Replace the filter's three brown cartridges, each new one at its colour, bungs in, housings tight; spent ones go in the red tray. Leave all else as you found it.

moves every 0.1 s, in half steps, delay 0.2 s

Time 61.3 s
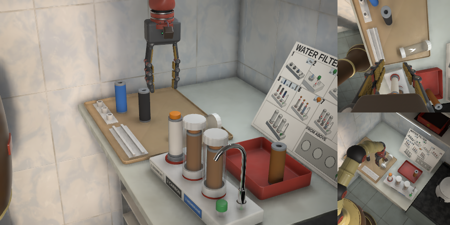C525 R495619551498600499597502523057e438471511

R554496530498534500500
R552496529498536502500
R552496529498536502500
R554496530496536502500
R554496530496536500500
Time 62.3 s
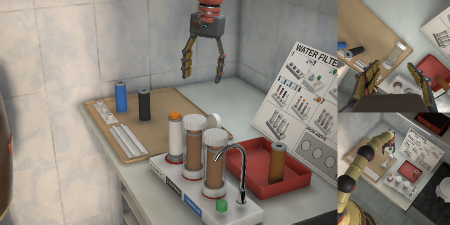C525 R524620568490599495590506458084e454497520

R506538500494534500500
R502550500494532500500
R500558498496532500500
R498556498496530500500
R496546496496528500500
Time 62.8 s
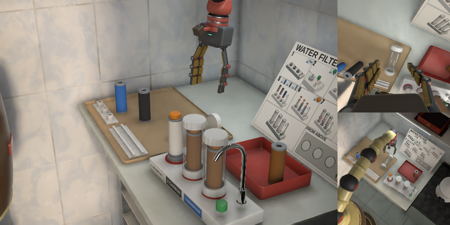C525 R528629570487599492572504431084e458512523

R496534496496526500500
R498520496496524500500
R496508496498514500500
hold
R496494498500500498500
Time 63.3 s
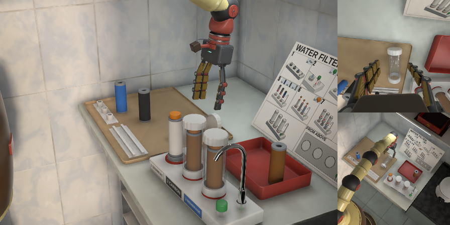C525 R528641570485598492551501414084e459525523

hold
hold
R494514494
R493530492
R491540491
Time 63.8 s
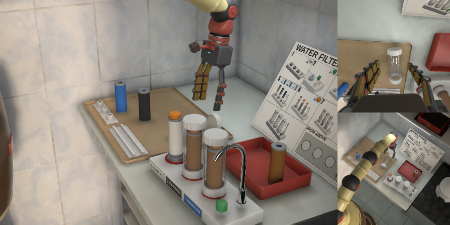C525 R528642571485599491549500413084e459525524

R492540493
R491544491
R491542491
R493532492
R492522493
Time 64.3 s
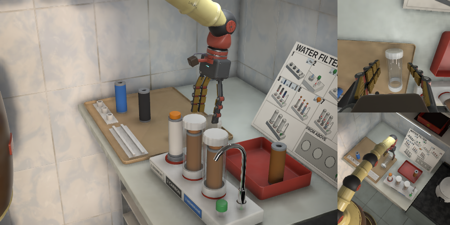C525 R527653569485598491550500413084e459534524

R492516493
R494514494
hold
R496500496
hold
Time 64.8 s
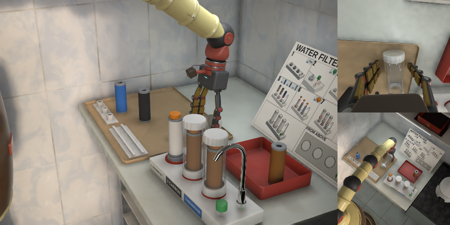C525 R526661568485598491550500413084e459539523

hold
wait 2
R496494496
hold
hold
R494494496
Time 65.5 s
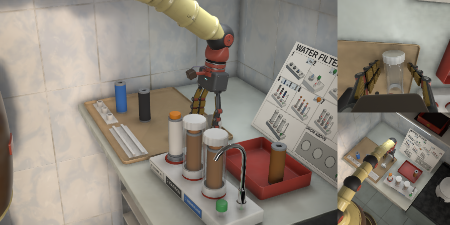C525 R526661568485599491550500413084e459540523

hold
R496494496
R496496496500500500460
R496496496500500500460
R496496496500500500460
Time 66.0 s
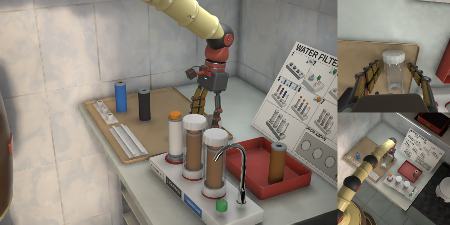C525 R525661568485599491550500413084e459539523

hold
R496494496
R496494496500500500460
R496494496500500500460
R496496496500500500460
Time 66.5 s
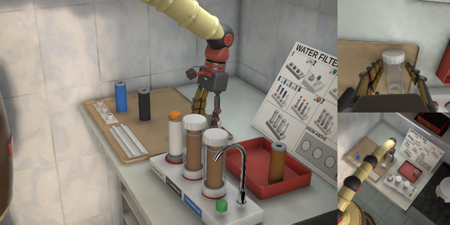C525 R525661568485598491550500413068e459539523

R496494498502500500460
R496494496502500500490
R496494496500500500490
R496494496500500500490
hold
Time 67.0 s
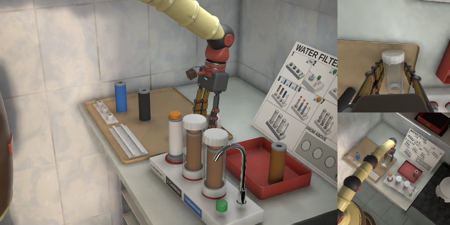C525 R525661568485598492550500413054e459539523

hold
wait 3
R496474496
R496452496
R498434498504498500500
R494436498508494503500
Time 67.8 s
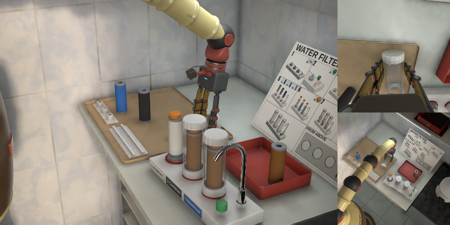C525 R525660568485598491550500413053e459538523

R496444498514488503500
R496454498520484505500
R498458500522484505500
R498460500524484506500
R496462502524482504500
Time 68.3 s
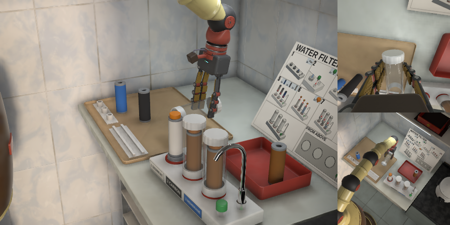C525 R525646568484599500556509418053e460521520

R492466503526480504500
R492470507528480502500
R489478509528480502500
R487482515530480500500
R485486519530480500500
